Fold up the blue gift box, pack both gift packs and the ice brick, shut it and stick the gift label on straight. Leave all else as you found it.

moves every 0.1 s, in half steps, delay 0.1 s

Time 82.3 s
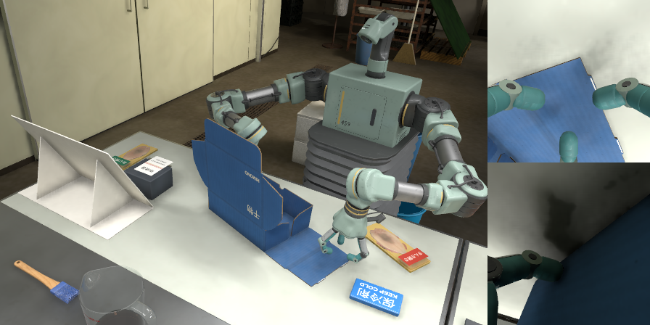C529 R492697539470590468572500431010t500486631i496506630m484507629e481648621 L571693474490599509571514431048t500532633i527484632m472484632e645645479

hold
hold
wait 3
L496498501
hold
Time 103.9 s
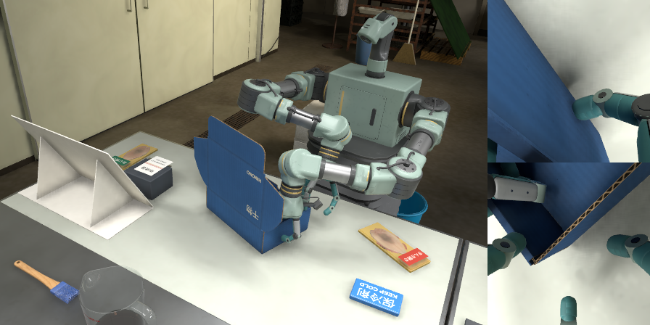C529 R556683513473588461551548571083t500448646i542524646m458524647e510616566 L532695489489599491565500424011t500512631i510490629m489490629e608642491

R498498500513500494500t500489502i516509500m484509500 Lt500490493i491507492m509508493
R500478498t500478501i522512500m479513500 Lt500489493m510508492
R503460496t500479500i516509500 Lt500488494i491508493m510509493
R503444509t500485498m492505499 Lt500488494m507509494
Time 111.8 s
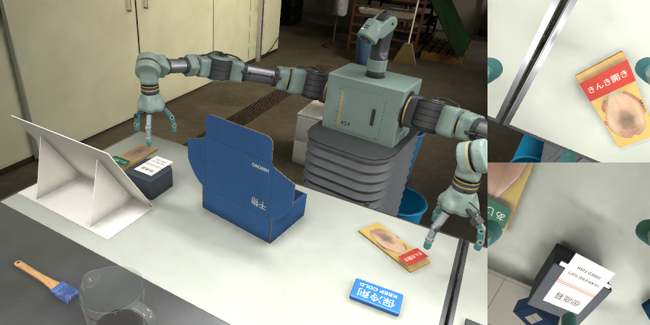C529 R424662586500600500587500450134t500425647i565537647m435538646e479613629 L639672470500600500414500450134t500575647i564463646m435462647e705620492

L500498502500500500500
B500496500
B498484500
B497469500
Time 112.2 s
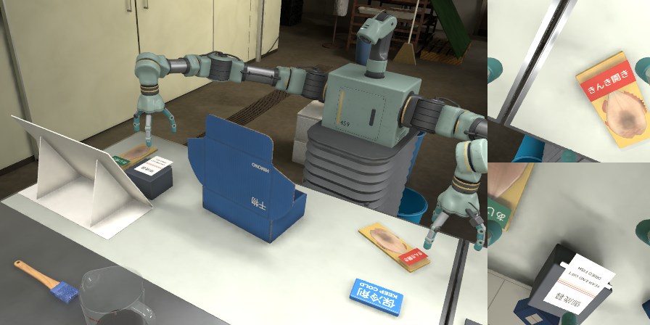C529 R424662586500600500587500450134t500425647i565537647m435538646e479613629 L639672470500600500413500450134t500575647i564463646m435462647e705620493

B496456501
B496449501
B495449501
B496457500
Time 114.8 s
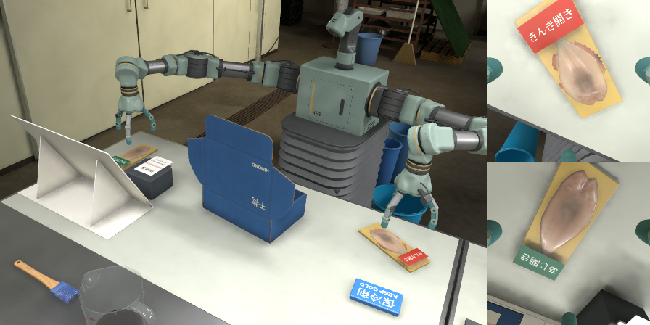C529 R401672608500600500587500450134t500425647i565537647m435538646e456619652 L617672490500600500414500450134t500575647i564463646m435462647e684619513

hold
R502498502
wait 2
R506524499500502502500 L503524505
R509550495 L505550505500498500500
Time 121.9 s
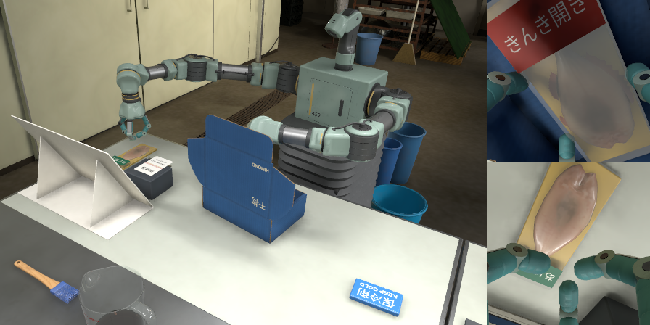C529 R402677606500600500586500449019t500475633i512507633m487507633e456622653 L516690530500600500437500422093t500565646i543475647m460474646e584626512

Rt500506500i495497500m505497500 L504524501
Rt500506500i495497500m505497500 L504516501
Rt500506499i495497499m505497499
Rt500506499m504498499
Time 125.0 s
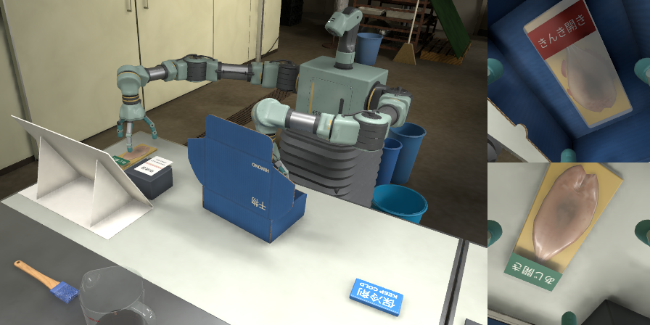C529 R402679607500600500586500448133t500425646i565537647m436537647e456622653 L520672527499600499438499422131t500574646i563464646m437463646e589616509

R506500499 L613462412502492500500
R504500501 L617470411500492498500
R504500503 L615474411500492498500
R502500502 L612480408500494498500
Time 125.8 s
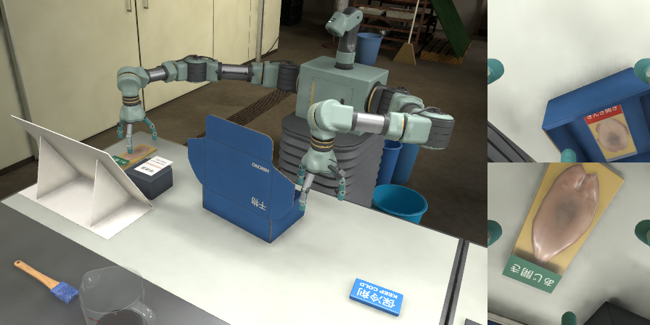C529 R402680607500600500586500448133t500425646i565537647m436537647e456623653 L556662496499600500445500417131t500573646i563464646m437463646e627609499

R502502500 L580520377498492500500
L576524376498492500500
R502500500500498500500 L576524376498494500500
R504500503 L576524376500494500500
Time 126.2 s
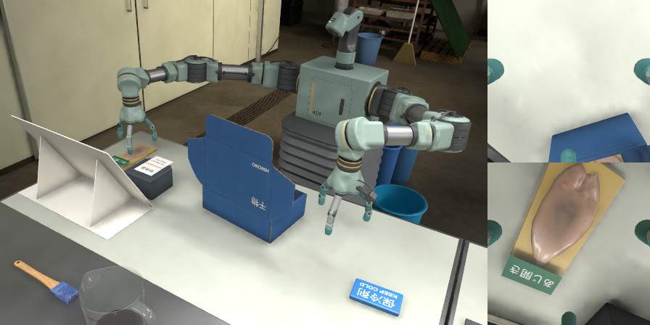C529 R402681607500600500586500448133t500425646i565537647m436537647e456624653 L569665475499600500449500414131t500573646i563464646m437463646e636611499

R504500503 L576524376498492500500
R504502503 L576522374498492500500
L573522384498492500500
L553514419
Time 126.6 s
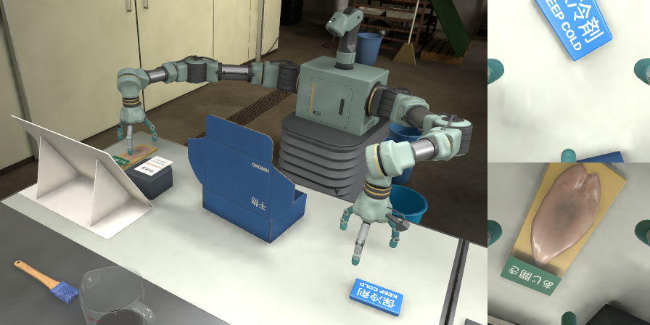C529 R402682607500600500586500449133t500425646i565537647m436537647e456624653 L581670454499600501452500412131t500573646i563464646m437463646e637613499

R502500500 L529506458
R502502502
hold
R504502503
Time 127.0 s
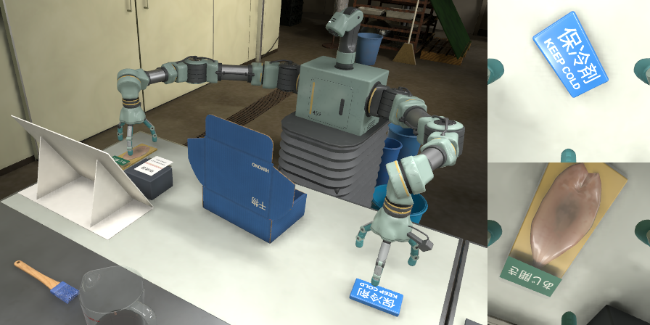C529 R402682607500600500586500449133t500425646i565537647m436537647e456624653 L588672443499600501454500411131t500573646i563464646m437463646e633615498

hold
R504500501
R502500500
R502500502
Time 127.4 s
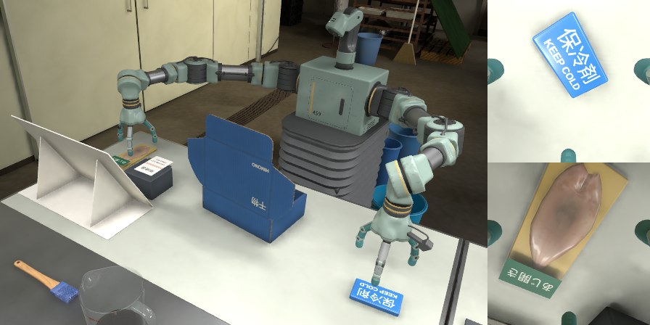C529 R402683607500600500586500449133t500425646i565537647m436537647e456624653 L588672443500600500454500411131t500573646i563464646m437463646e633615498

R502502502
hold
R504504503
R504514501
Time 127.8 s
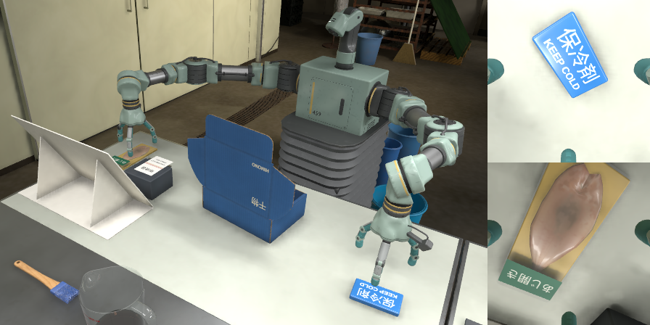C529 R402684607500600500586500449133t500425646i565537647m436537647e456625653 L588672443500600500454500411131t500573646i563464646m437463646e633615498

R504530501
R502540500
R502544500
R502540500
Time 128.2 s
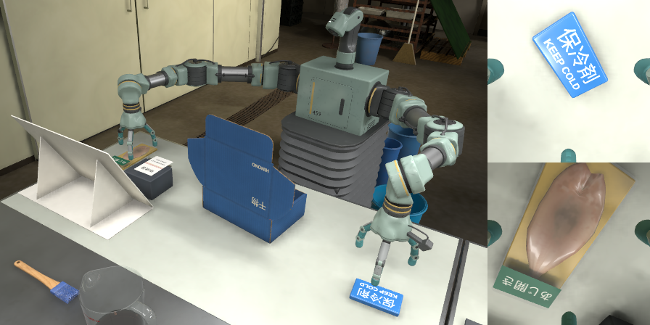C529 R402688607500600500586500449133t500425646i565537647m436537647e456627653 L588672443500600500454500411131t500573646i563464646m437463646e633615498

R504536503
R504522503
R504510503
hold
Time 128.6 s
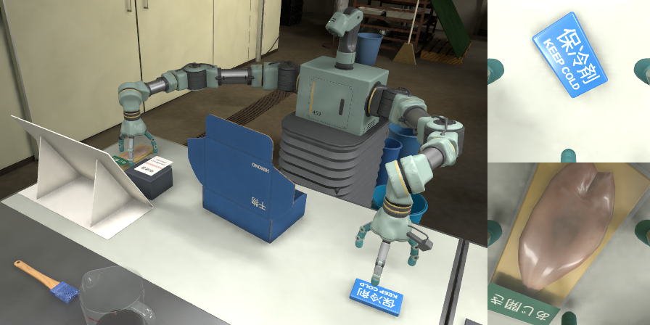C529 R402695607500600500586500449133t500425646i565537647m436537647e456631653 L588672443500600500454500411131t500573646i563464646m437463646e633615498

hold
hold
Rt500505500i497498499m504498499 L509524497t500495500i495503500m505503500
L515550494500498500500
Rt500504500i496498500m504497500 L517572495
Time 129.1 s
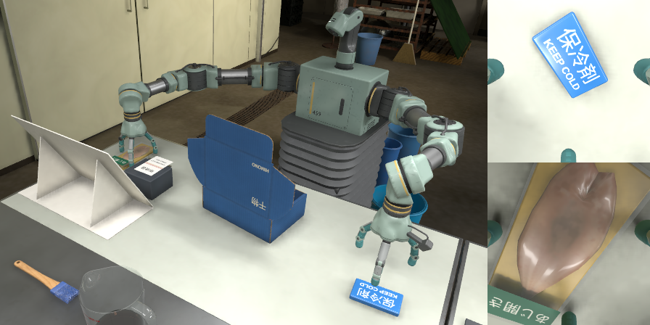C529 R402695607500600500586500449130t500427646i564537647m437537647e456631653 L588672443500600500454500411128t500572646i562464646m438464646e633615498

Rt500502500i495498500m505497500 L515578496t500498500
Rt500502500i495498500m505497500 L510580500500498500500t500499501i494503501m505503501
Rt500503500i496498500m505497500 L506578501t500499500i499500500m501501500
Rt500503500i496497500m505497500 L504564503
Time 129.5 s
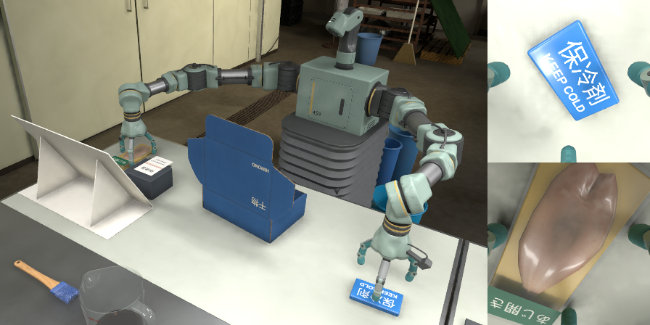C529 R402695607500600500586500449118t500431646i558534647m443533646e456631653 L590685442500600500455500411118t500568647i557467646m442466647e634622498

Rt500503500i495497500m505497500 L502548502i502499500m498499500
Rt500499500m505497500 L502526502
Ri495497500m505497500 L502512502
Ri495497500m505496500
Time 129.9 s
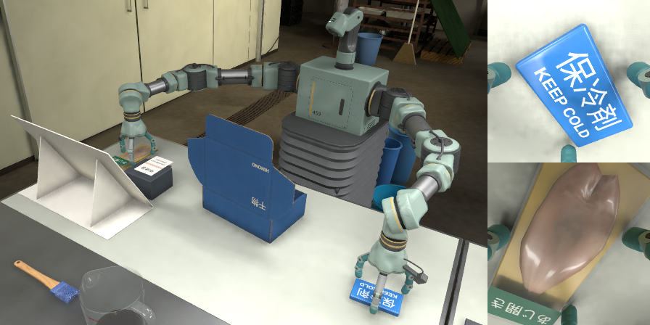C529 R402695607500600500586500449110t500433646i553531646m448531646e456631653 L590695442500600500456500410118t500567646i558466647m442466647e634628497

Ri495497500m501499500
Ri495497500
Ri495497500
Rt500503500i499499500m501499500
Rt500511501i495496501m507495501
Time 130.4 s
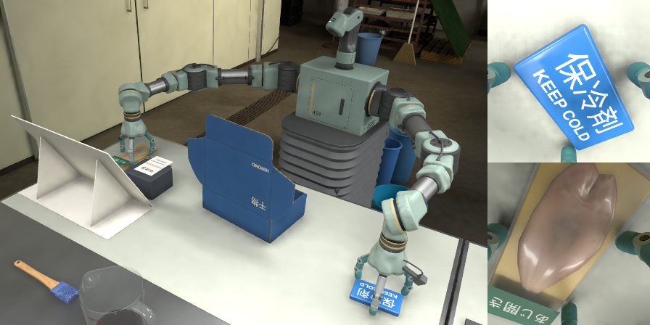C529 R402695607500600500586500449105t500431646i547528646m450529646e456631653 L590695441500600500456500410118t500567646i558466647m442466647e633628497

Rt500515501i490493500m513492500
Rt500517501i485490499m516490499
Rt500516501i487489499m513490499
Rt500516501i491489499m508490499
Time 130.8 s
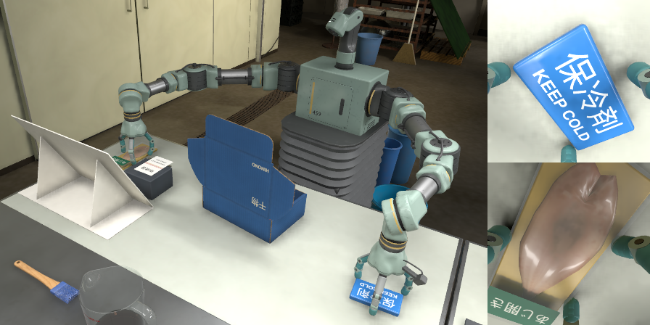C529 R402695607500600500586500449094t500434646i541528647m459528646e456631653 L590695441500600500456500410118t500567646i558466647m442466647e633628497

Ri494489499m505491500
Rm504490500
hold
Ri495489499m504490499
hold
hold
R502498502i496488499m503490499
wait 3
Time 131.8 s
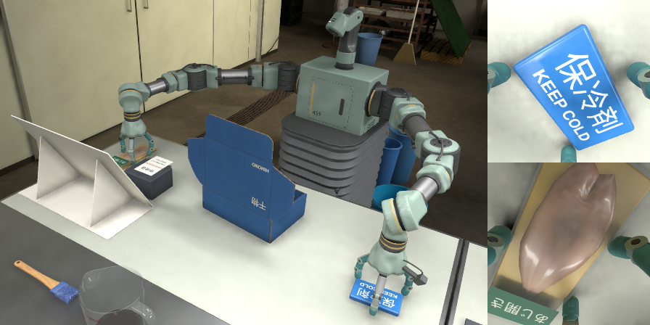C529 R402695607500600500586500449091t500435646i541525647m460526647e456631653 L590695441500600500456500410118t500567646i558466647m442466647e633628497

Ri497489499m501490499 Lt500494500i496503500m504502500
R502496500 L502500502
R502486500 Li496502500m504502500
R504468501 Li496502500m504503500
R510426500500498502500 Li496502500m504503500
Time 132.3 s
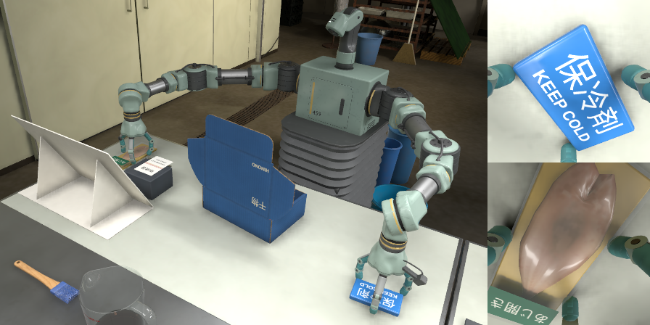C529 R402695607500600500586500449091t500435646i541525647m459526647e456631652 L590696441500600500456500410109t500561646i554469647m445468647e633628497

R523390495500494502500 Lt500498500i496503500m504503500
R557380483500484500500m500489499 Lt500497500i496503500m504503500
R591394472500472500500 Lt500497500i496503500m504502500
R621418462500464500500 Lt500497500i495502500m505502500
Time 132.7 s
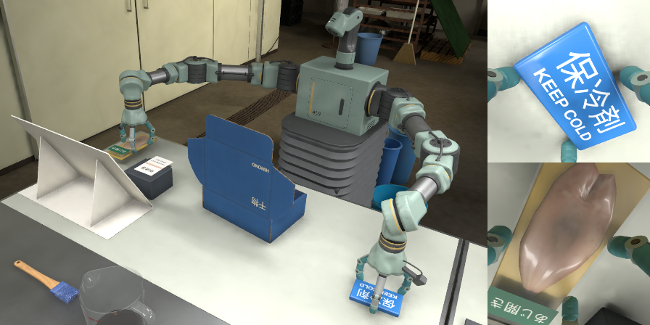C529 R405681606500600500588500452091t500435646i541525647m459525647e456623656 L590696441500600500456500410101t500559646i550471647m450471647e633628497

R634436458500460500500 Lt500497500i495502500m505502500
R641444455500458498500 Lt500496500i495502500m504503500
R641448453500458498500 Lt500501500i496503500m504503500
R643448454500458498500 Li501501500m504503500
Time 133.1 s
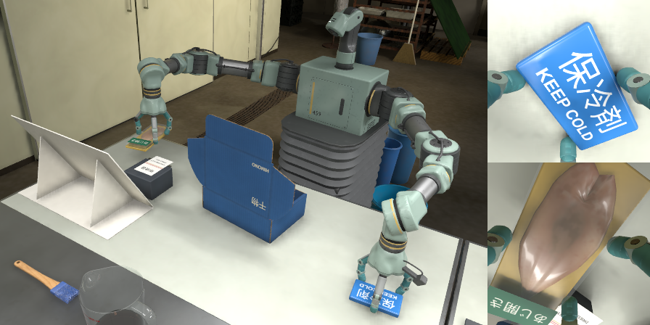C529 R426669599499600500596501472091t500435646i540525647m459525647e457618662 L590696441500600500456500410092t500557646i545473647m454473647e633628497

R643448454500458498500 Lm504503500
R641446453500458500500 Lm504503500
R641448455500458500500 Lm504503500
R641448455500458498500 Lm504503500
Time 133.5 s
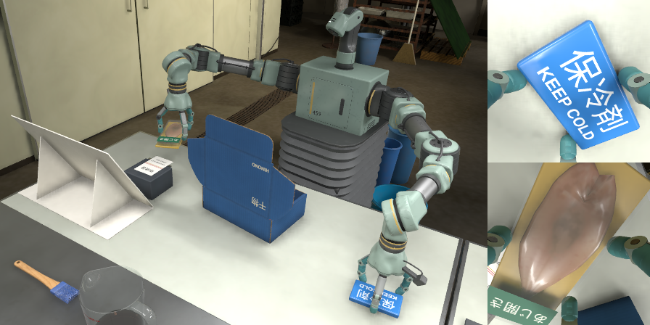C529 R449661591499600500600501497091t500435646i540525647m459525647e457614660 L590696441500600500456500410091t500559646i545474647m458475647e633628497

R639450453500460498500 Lm500501500
R634456446500460498500 Lt500492500i494503500m504503499
R630468435500458500500 Lt500487500i488506499m510507498
R618488417500458498500 Lt500484499i484509498m515509497
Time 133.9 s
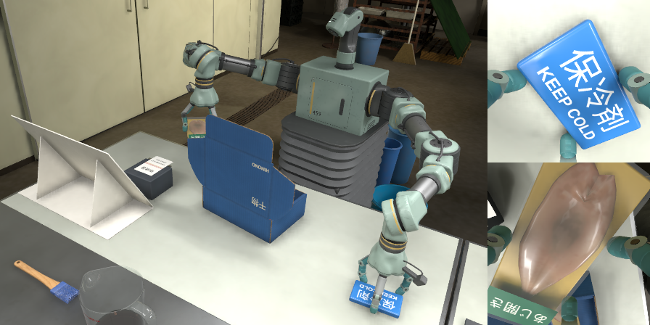C529 R472652582499600500598501520091t500435646i540525647m459525647e458609649 L590696441500600500456500410089t500558646i545475647m459476647e633628497

R606508403500458498500 Li489509498m513510497
R594524391498460498500 Lt500485499i494509499m509511498
R587532386498460500500 L501494504t500486500i496509499m505511499
R583534383498458500500 L501484504i496510499
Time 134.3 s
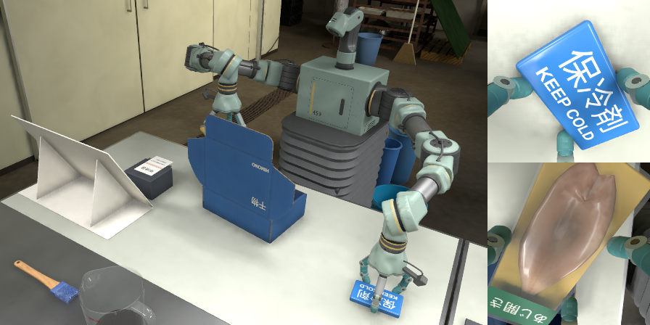C529 R491653567500600501590500544091t500435646i540525647m459525647e462607629 L590696441500600500456500410079t500556646i537475646m466476646e633628497

R581536383498458500500 L501468504
R581538383498458500500 L501444504i496510499m504512498
R578544387498460500500 L501424504
R570564400498466500500 L501410504
